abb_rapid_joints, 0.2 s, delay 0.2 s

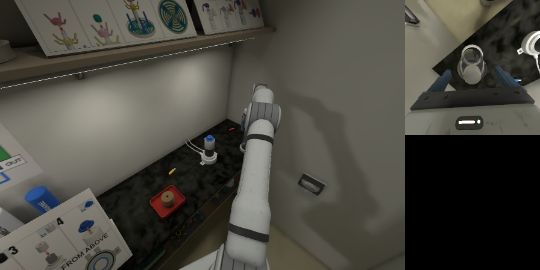R joints 40 55 50 0 75 -29, 613 -455 169, 0 0 -100, 18 98 0, 104. Torso joints 541. Base. Camera 3 116 726, 73 -31 -61, -39 -92 0
MoveAbsJ [39.5,54.6,50.5,0.3,74.8,-29.3], vmax, fine, tool0;
g_MoveTo 104.1;
Set_torso [541.4];
Set_base [0.0,0.0,0.0];

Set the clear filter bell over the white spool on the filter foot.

MoveAbsJ [39.5,54.8,50.6,0.3,74.5,-30.5], vmax, fine, tool0;
Set_base [0.1,0.0,0.0];
